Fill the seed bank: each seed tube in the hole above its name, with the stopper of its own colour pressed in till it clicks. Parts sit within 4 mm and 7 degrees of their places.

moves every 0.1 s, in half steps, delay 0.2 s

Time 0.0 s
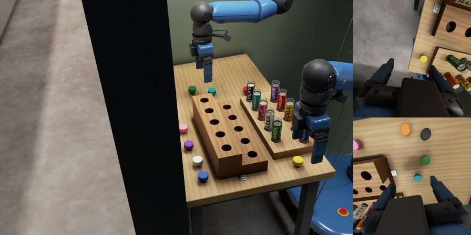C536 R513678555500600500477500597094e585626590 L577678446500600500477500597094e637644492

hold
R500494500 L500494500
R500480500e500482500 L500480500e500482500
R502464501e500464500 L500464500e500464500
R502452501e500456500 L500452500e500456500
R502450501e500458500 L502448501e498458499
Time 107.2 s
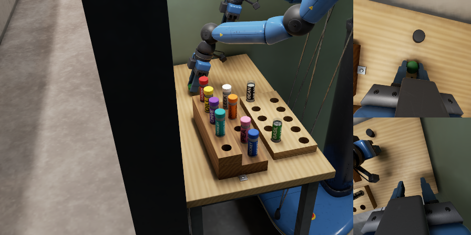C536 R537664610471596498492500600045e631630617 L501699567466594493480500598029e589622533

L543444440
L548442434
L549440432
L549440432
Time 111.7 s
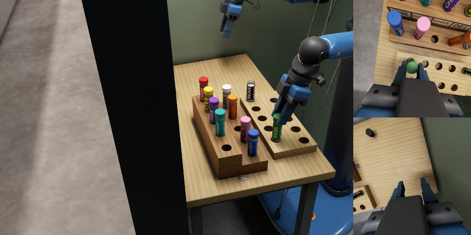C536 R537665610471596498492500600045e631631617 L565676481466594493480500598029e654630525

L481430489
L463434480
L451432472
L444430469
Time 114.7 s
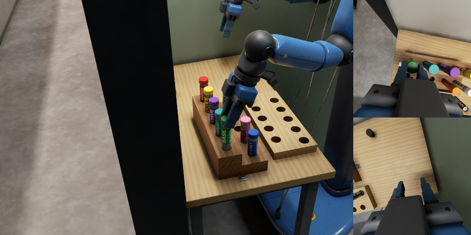C536 R537664610471596498492500600045e631630617 L524661459465593493481500598029e610632500

L500510500
hold
hold
hold
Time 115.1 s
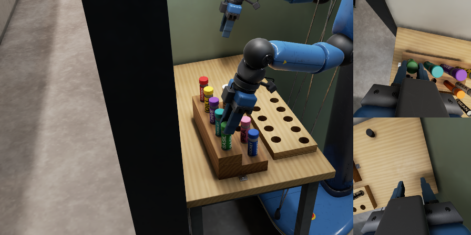C536 R537664610471596498492500600045e631630617 L523666459465593493481500598029e611632501

L500502500502500501515
hold
L500502500500500500500
hold
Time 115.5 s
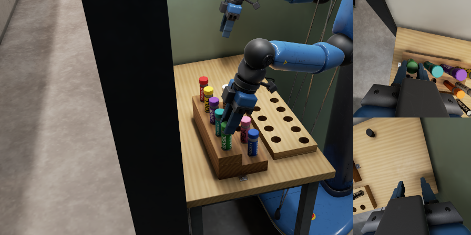C536 R537664610471596498492500600045e631630617 L524666459464593493481500598029e612632501

hold
hold
R493502495500498500500 L500492500
R482510486500496500500 L500478500
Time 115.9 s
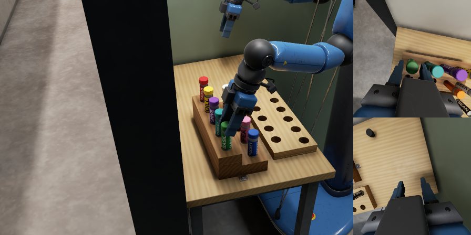C536 R537664610471596498492500600045e631630617 L523666459465593493481500598044e612632501

R464520471500492500500 L503464499500498500500
R444532454500488500500 L503450497
R428538440500486500500 L514452493501492498500
R421542435500484500500 L528466486502484496500
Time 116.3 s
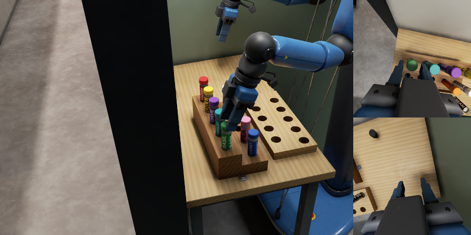C536 R529669603471596496486500599045e623632618 L524658459464593493480500598044e610632500

R423542436501482498500 L543488477502476496500
R423542436500482500500 L553510473502472496500
R423540436500484500500 L558526473502470496500
R423540436498484499500 L559534469502468496500
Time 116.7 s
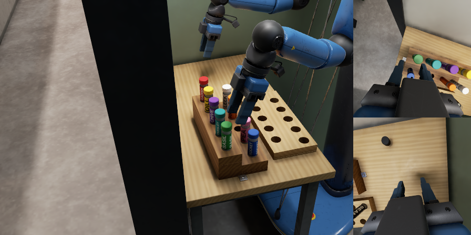C536 R514677591472596493475499597045e609634616 L531655455468594489467500594044e611632500

R423542436498482499500 L556534472502468496500
R421544435500482500500 L551530474502472496500
R426540439500484500500 L539522480502480496500
R434534447500486500500 L524514489501486498500
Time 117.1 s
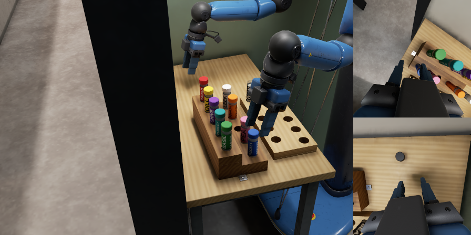C536 R494688574474596490461500592045e585632608 L545662448474595483443499582044e620634504

R448526460499488502500 L514508493499492497500
R467516475499492502500 L508504497498496499500
R484510487 L504500500500498500500
R493504495
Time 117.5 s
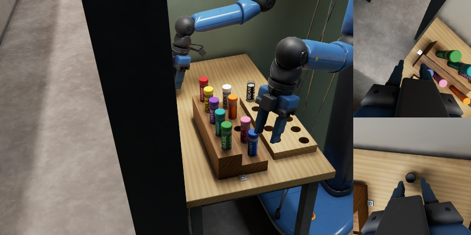C536 R483694566475596487453500589045e573628603 L549665446477595481438500578044e621634504

R496500498
R498500499500498500500
hold
hold
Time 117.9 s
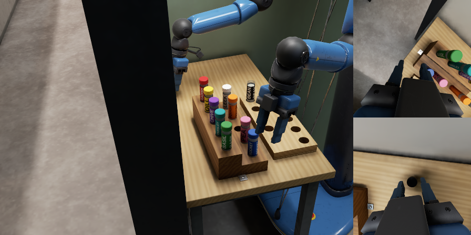C536 R482695564475596487452500588045e569627601 L549665446477595481437500578044e622634505

R502510501 L500500500
R503522499
R503528499
R500526500
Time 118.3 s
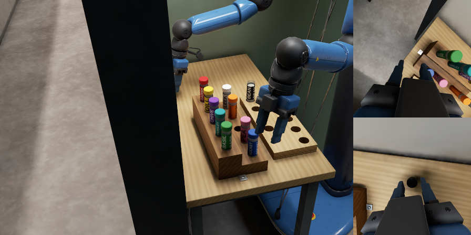C536 R482698564476596487452500588045e569627601 L549665446477595481437500578044e622634505

R500518500
R500508500
R500502500
R500500500
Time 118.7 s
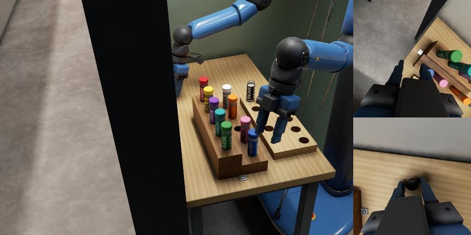C536 R482702564476596487452500588045e568626601 L549665446477595481437500578044e622634505

R500500500500500500476
hold
hold
hold
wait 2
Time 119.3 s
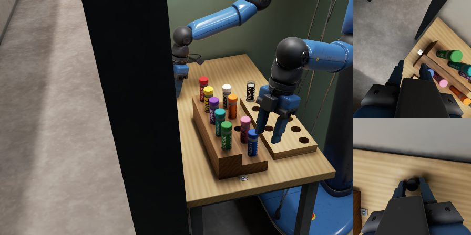C536 R482702564475596487452500588030e568626601 L549665446477595481437500578044e622634505

R500496500
R502486501
R504472500
R515464496
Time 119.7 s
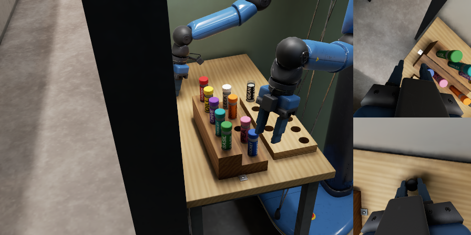C536 R482702564476596487452500588030e568626601 L549665446477595481437500578044e622634505

R531460489
R552462481
R572464475
R585464470500498500500
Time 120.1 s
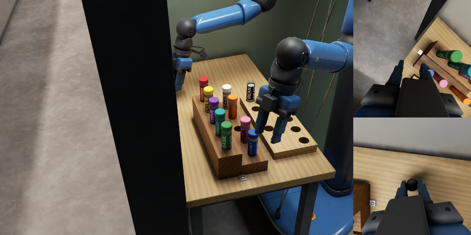C536 R489693562475596487452500588030e576629602 L549665446477595481437500578044e622634505

R588464469
R588464469498498499500
R588464469
R588464469501498498500
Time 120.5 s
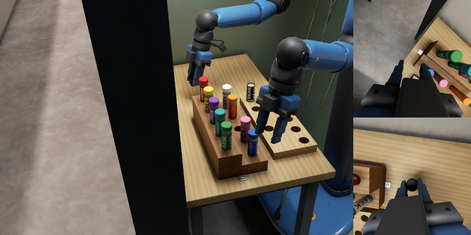C536 R505685556475596487451499587030e586632605 L549665446477595481437500578044e622634505

R589464467
R589462467500498500500
R587462466
R586464468499498497500
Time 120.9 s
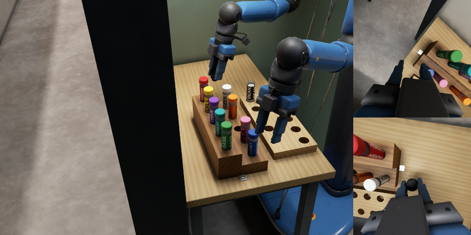C536 R525677549475596487450499587030e597634609 L549665446477595481437500578044e622634505

R585466470499498497500
R576474472
R562488477500498500500
R546510481
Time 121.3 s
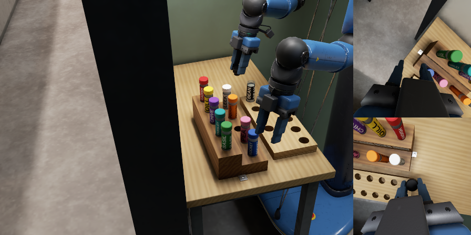C536 R544669542475596486449500586030e602634613 L549665446477595481437500578044e622634505

R532528486
R518528493
R507520499
R502514501
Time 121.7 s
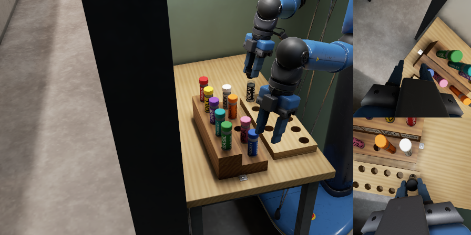C536 R553672538475596486449499586030e604635615 L549665446477595481437500578044e622634505

R500508500
hold
hold
hold
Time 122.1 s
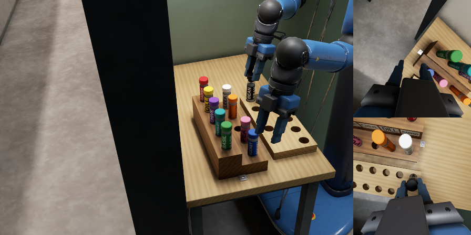C536 R554675538476596486448500586030e604635616 L549665446477595481437500578044e622634505

R500502500501500498500
R500506500
R500512500
R500516500
R500518500
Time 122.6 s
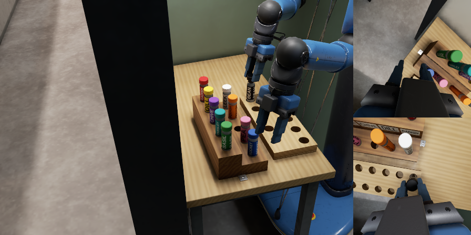C536 R554676538477596486449500586030e604635616 L549665446477595481437500578044e622634505

R501522503
R502522501
R501530503
hold
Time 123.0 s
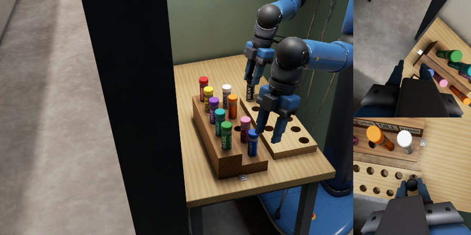C536 R553678538476596485449500586030e604634616 L549665446477595481437500578044e622634505

R501528503
hold
hold
R501498503
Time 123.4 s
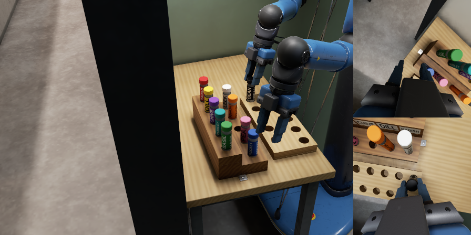C536 R554679538474596485449500586030e605634617 L550665446477595481437500578044e622634505

R501466503
R497438497
R500432489
R501448468
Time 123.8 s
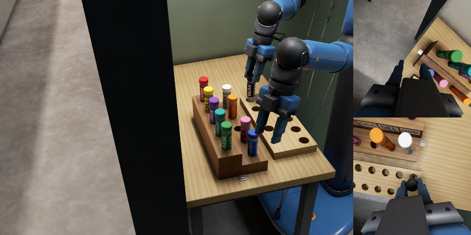C536 R553672538477596486448500586030e604635615 L549665446477596481437500578044e622634505

R498468445
R490482419
R480490402497500501500
R469492395
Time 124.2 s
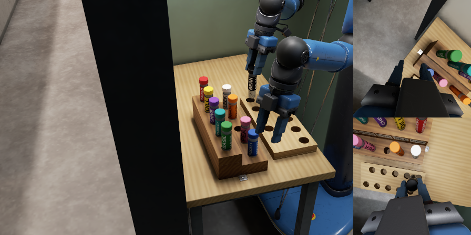C536 R553664526476596486449500586030e598634603 L549664446477595481437500578044e622634505

R462490398
R455490408
R453494423497498501500
R458508440
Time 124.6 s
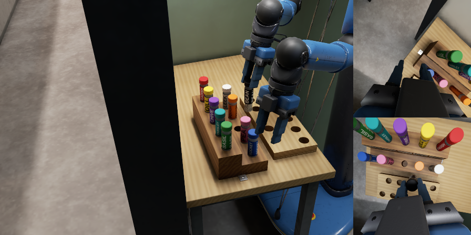C536 R544662504476596486449500586030e589627583 L549665446477595481437500578044e622634505

R467522460497500501500
R483528479
R494524493
R500516500
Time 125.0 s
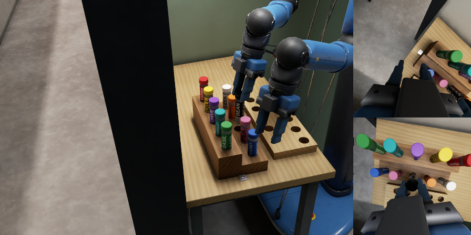C536 R537665494476596485448501586030e585623575 L549665446477595481437500578044e622634505

R501510503
hold
hold
hold
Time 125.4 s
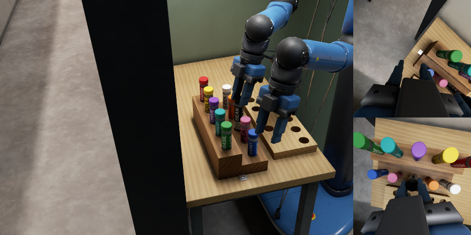C536 R537668494476596484448501586030e585623575 L549665446477595481437500578044e622634505

R500502500
R501506503
R501512503
R502516501
R500524500
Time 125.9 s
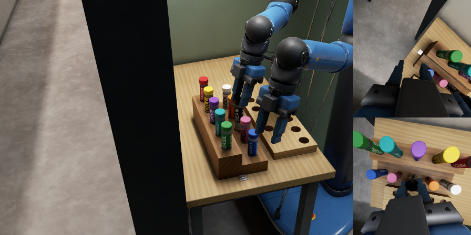C536 R537670494476596484448501586030e585623575 L549665446477595481437500578044e622634505

R500530500
R500528500
R500520500
hold
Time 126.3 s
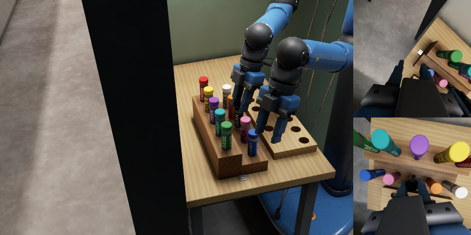C536 R537675494476596484448501586030e585623576 L549665446477595481437500578044e622634505

R502502501
hold
hold
R500500500500500500515
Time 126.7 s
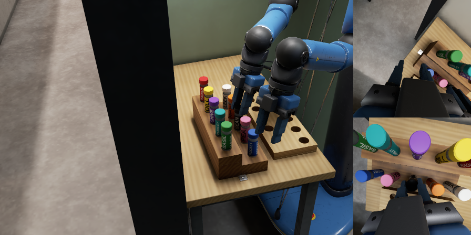C536 R537677494475596484448501586030e585624576 L549665446477595481437500578044e622634505

hold
hold
hold
hold
hold
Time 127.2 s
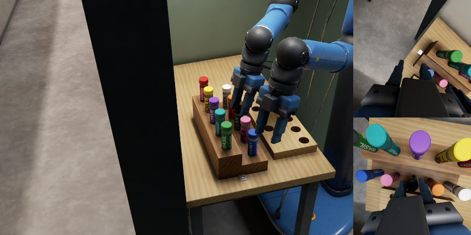C536 R537677494475596484448501586045e586624576 L549665446477595481437500578044e622634505

R500496500
R500484500
R501468503
R503454508
R508446517
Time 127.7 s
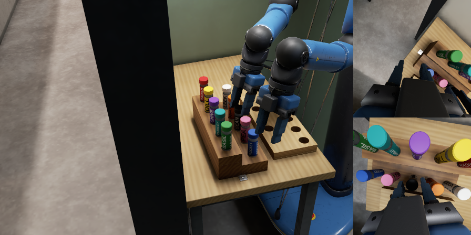C536 R537676494475596484448501586045e585624576 L549665446477595481437500578044e622634505

R523448538
R534454563
R543456577
R545456583502500501500
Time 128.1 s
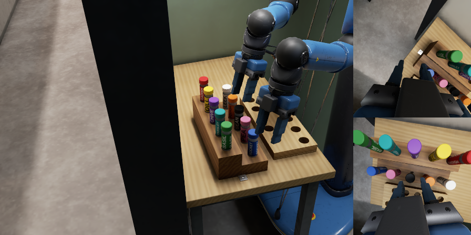C536 R540665498475596484448501586045e587625579 L549665446477596481437500578044e622634505

R541460577
R535466565
R524476545
R513486525
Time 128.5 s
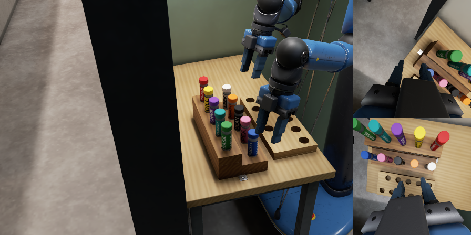C536 R549655516475595484448501585045e593631592 L549665446477595481437500578044e622634505

R506494511
R504498506
hold
hold
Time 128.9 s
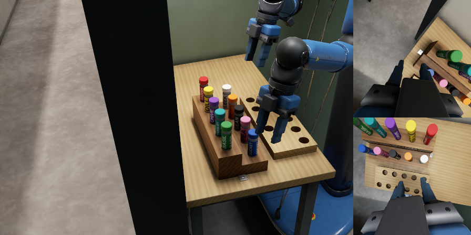C536 R553651522475596484448500585045e596632597 L549665446477595481437500578044e622634505

R499500502
hold
hold
hold
hold
